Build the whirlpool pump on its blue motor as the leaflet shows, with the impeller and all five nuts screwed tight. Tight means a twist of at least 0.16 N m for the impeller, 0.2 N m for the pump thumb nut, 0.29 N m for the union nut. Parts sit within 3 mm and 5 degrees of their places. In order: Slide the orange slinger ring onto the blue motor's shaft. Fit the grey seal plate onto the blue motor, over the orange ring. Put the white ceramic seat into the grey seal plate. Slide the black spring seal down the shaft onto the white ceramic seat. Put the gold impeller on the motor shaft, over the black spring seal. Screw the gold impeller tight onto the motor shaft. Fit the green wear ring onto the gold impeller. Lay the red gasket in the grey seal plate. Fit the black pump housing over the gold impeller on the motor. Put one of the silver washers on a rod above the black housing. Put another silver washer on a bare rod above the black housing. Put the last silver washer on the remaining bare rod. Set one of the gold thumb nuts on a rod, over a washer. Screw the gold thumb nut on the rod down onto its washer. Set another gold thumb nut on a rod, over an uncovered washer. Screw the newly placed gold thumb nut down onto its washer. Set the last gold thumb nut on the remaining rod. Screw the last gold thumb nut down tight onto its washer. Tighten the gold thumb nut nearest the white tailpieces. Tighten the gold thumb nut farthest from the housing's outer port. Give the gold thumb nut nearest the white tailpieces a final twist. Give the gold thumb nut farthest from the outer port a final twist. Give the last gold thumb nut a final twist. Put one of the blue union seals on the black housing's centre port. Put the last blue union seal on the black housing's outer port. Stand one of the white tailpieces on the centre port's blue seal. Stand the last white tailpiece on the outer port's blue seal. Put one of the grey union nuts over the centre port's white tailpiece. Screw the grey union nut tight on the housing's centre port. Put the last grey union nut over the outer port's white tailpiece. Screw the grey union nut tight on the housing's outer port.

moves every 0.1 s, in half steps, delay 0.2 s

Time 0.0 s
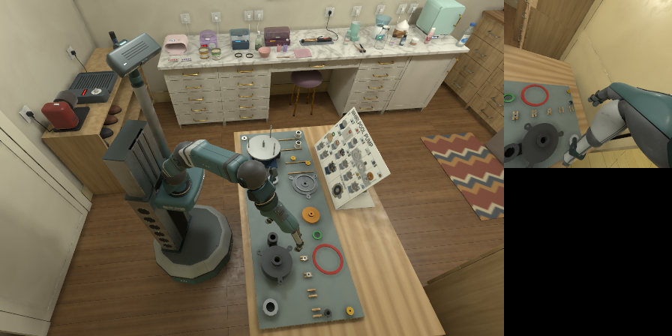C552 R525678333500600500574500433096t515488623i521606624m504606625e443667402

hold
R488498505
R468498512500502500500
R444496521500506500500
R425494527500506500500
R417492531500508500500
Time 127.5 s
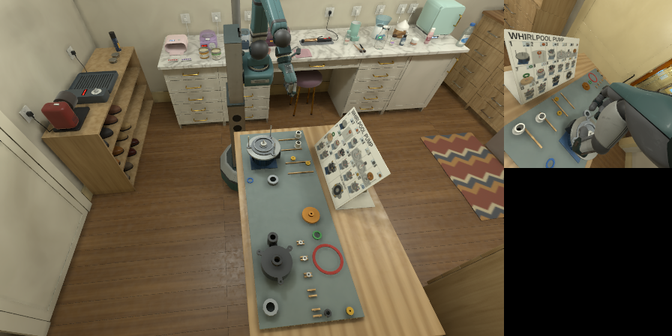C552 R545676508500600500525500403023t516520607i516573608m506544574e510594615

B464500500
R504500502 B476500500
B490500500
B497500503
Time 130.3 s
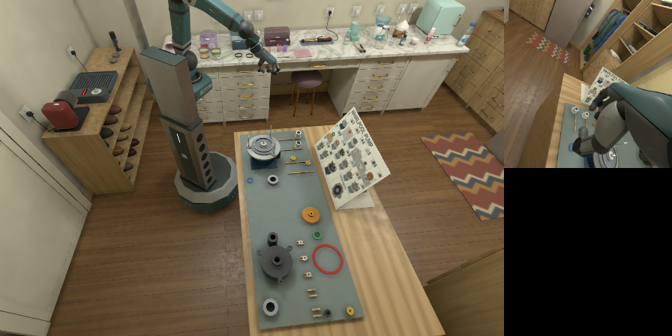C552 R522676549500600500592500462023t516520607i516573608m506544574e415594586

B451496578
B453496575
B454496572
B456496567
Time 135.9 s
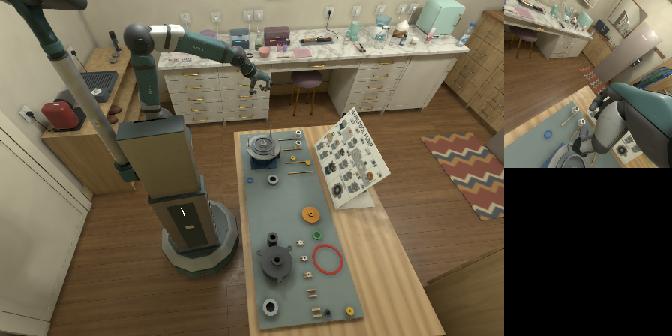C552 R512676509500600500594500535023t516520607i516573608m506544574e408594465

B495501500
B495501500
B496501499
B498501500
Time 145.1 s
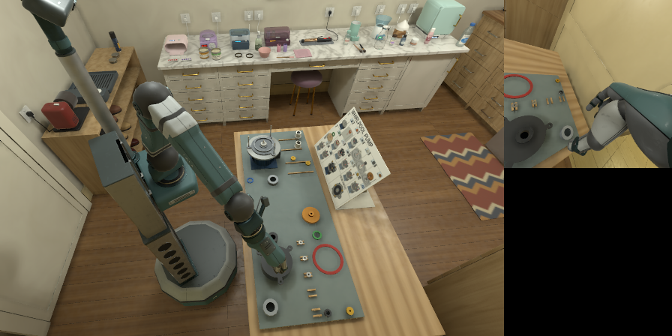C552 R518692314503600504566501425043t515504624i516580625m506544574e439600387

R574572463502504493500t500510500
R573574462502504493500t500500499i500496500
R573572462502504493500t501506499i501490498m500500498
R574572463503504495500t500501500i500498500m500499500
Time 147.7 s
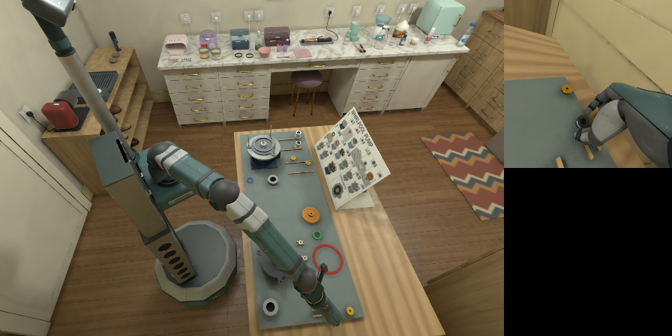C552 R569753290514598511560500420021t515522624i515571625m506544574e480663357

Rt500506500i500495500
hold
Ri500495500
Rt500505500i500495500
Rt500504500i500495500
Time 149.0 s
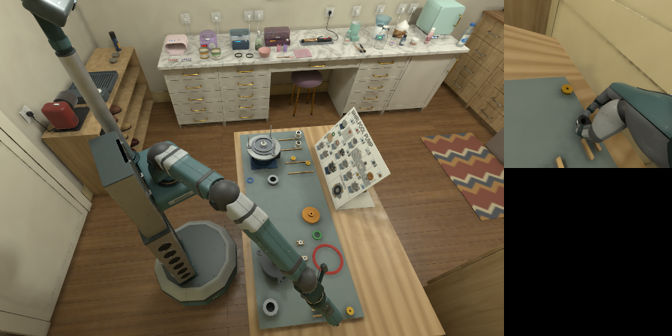C552 R569753290514598511560500420010t515529624i516563625m506544572e480663357

R500496500
R500476500m500500497
R499450501
R498422504
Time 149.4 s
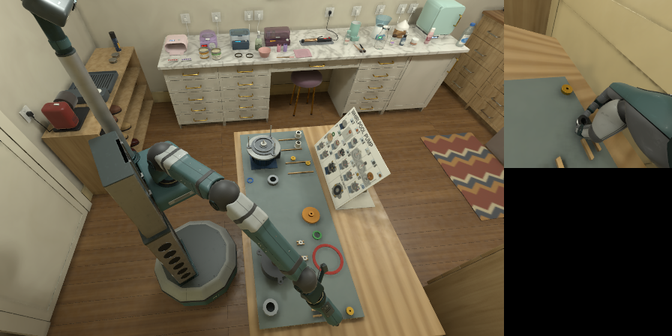C552 R569753290514598511560500420010t515529624i515563625m507544568e480663357

R497408511m500500497
R489414539500496500500
R482432570500494500500
R476452591501492501500m500501498
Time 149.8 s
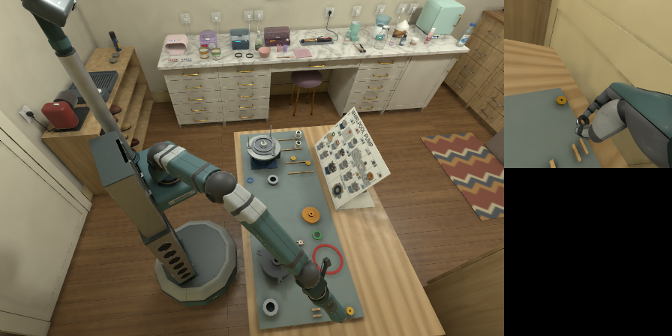C552 R568738291514598511560500420010t515529624i515563625m507544566e478652359

R473470599501490501500
R471480603501488501500
R473484605501488501500
R474486606501488501500
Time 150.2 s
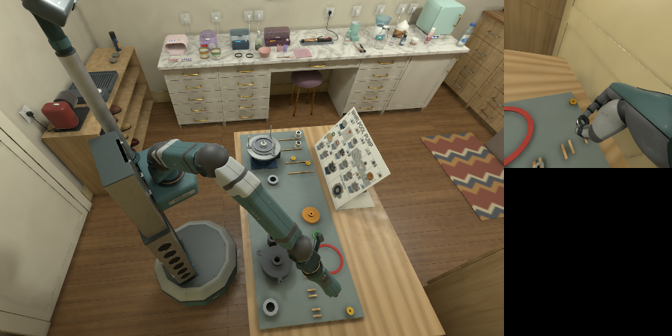C552 R564727306514598511564500423010t515529624i515563625m507545563e473632368

R474486606501488501500
R472486607501486501500
R472484607501486501500
R474484606501486501500
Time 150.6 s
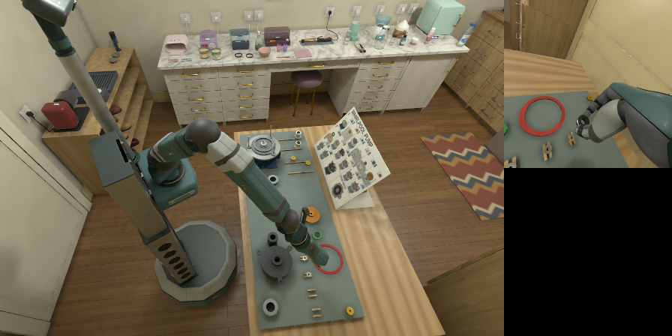C552 R557723328513598512570499429010t516529624i515563625m507545562e467618379

R475486608501484501500
R475486608501482501500
R474486609501482501500
R472486607501482501500
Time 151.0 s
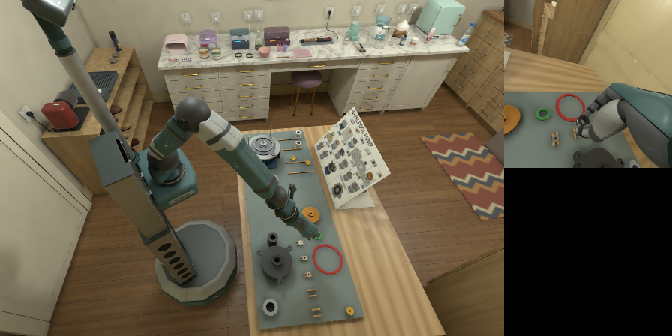C552 R550719353511598513579499438010t516529624i515563625m507545562e460609389

R474484609501482501500
R475484608501480501500
R475484608500480500500
R474486609500478500500
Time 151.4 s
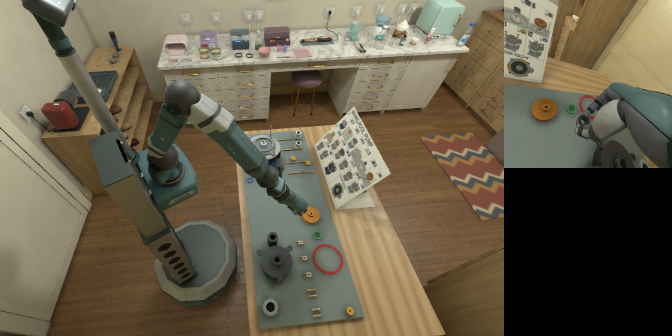C552 R544716376509599515586500449010t516529624i515563625m507545562e453603399

R474486612501478501500
R475484610501478501500
R475484610501476501500
R474484612501474501500
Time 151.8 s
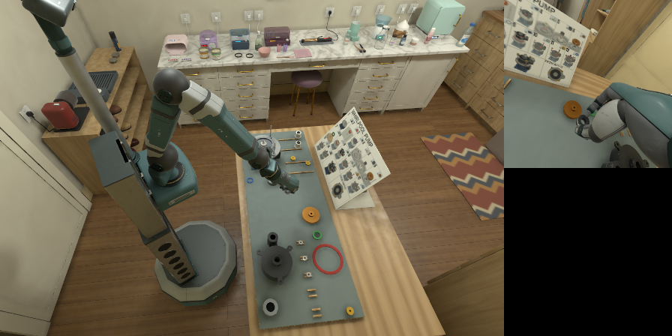C552 R537713398506599515593500464010t516529624i515563625m507545562e445599406

R474484612503474500500
R474484612503474500500
R472486613501474501500
R472484613501472501500
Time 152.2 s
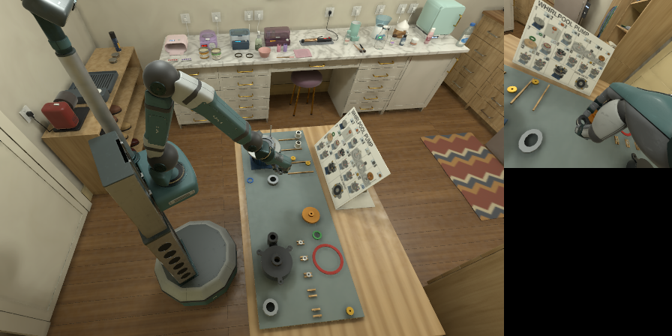C552 R531709420503599516598500482010t516529624i515563625m507545562e437596411

R472484613501472499500
R472484613503474500500
R471486614501474501500
R471488614501472501500
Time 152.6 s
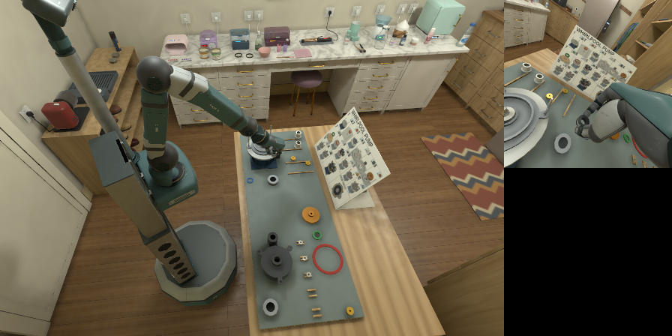C552 R526706440500599516600500499010t516529624i515563625m507545562e433595415

R471498609500474500500
R476522591503480500500
R482546567503486500500
R489550539
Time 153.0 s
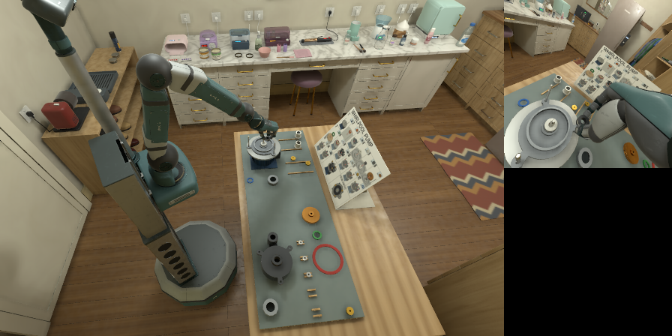C552 R520704462497599516598500519010t516529624i515563625m507545562e432596418

R495540518
R497522505500498500500
Rt500512497
hold
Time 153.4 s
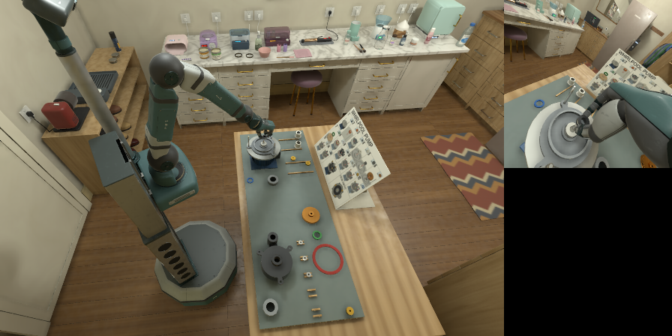C552 R517712473495598517596500527010t516529624i515563625m507545562e439598424

hold
hold
R500504503
R497510505
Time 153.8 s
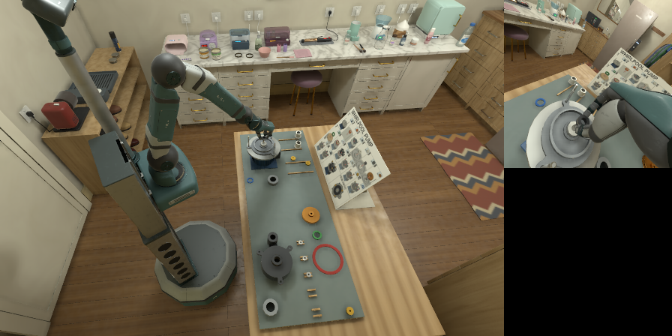C552 R516714473495599516596500528010t515529624i515563625m507545562e440598424

hold
hold
hold
R499500499
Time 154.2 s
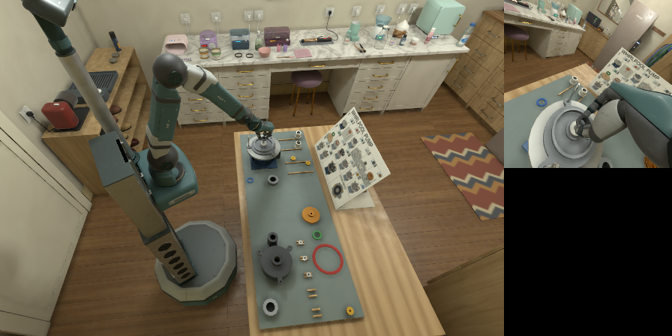C552 R516715474495598517596500528010t515529624i515563625m507545562e441599425

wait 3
R500504500
R500510500
R500512500
R500510500
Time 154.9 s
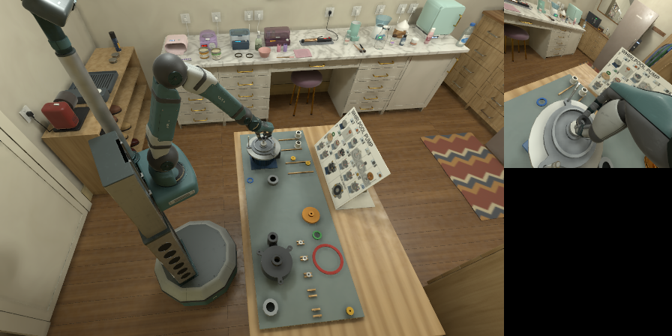C552 R516716474495598517596500528010t515529624i515563625m507545562e441599425

R500510500
R499510499
R499510499
R500510500
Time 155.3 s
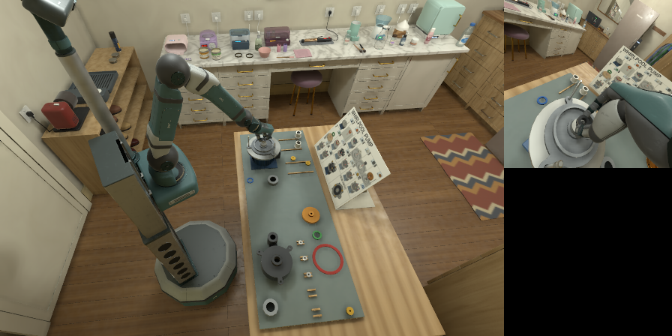C552 R516718474495598517596500528010t515529624i515563625m507545562e443599426

R500510500
R500512500
R500512500
R500510500
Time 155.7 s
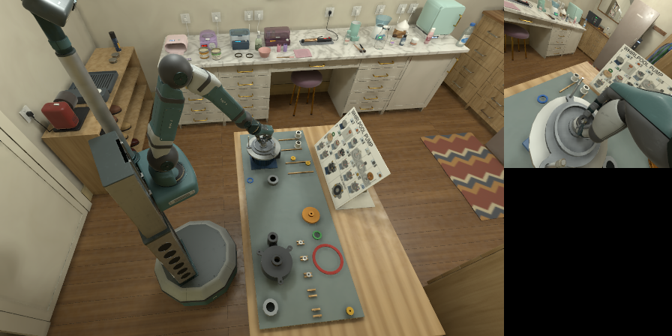C552 R516721474495598517596500528010t515529624i515563626m507545562e444600427

hold
hold
hold
Rt501509498i502491498
Rt500503499i500497499
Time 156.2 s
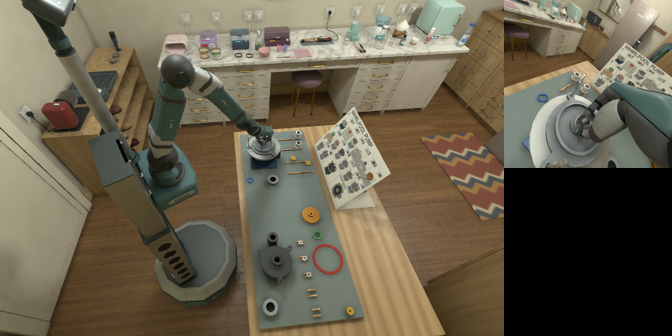C552 R516722474495598517596500528010t515529624i515564626m507545562e445601427

Rt500499500i500501500
Rt500497500i500503500
Rt500495500i500505500
Rt500493500i500507500m500499505
Rt500496500i500504500m500499506
Rm500501507
Rm500500506
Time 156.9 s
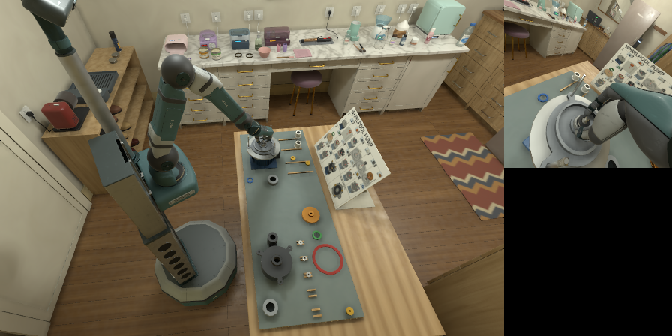C552 R516722474495598517596500528018t515524624i515569626m507545563e445601427

Rm499500505
Rm499499504
hold
hold
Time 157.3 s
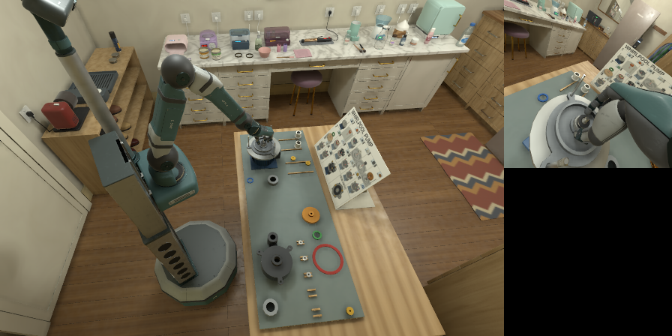C552 R516722474495598517596500528020t515522624i515571626m507544572e445601427

R500480500
R500460500
R499448499
R500450500
